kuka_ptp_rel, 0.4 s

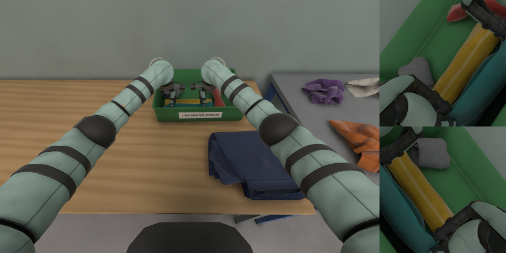R joints 76 16 -36 47 68 -94 54, 659 -65 75, -27 -4 -96, 95 14 -27, 1, tips 11 29 105, 20 42 105, 3 42 107. L joints 75 18 -36 49 69 -96 55, 658 81 74, -27 4 -96, -95 13 27, 0, tips 13 -32 105, 19 -42 106, 4 -44 105. Torso joints 225. Base. Head 0 43. Camera 154 0 541, 62 0 -79, 0 -100 0

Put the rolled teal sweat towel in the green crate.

R: PTP_REL {A1 0.24, A2 -0.36, A3 0.20, A4 -1.20, A5 0.56, A6 -0.18, A7 -0.45}
R: GRIP(0.0)
L: PTP_REL {A1 0.35, A2 -0.45, A3 -0.10, A4 -1.08, A5 0.36, A6 -0.68, A7 -0.08}
